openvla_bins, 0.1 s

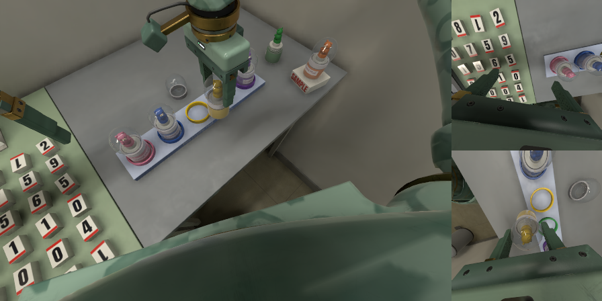R -17 -126 347, 0 40 92, -62 -72 31, 59. L -315 -7 253, 0 39 92, 96 -27 11, 110. Base. Camera 1192, 0 -40 -92

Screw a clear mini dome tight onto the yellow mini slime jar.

124 127 129 128 113 93 115 128 128 128 128 128 128 255 128 128 128
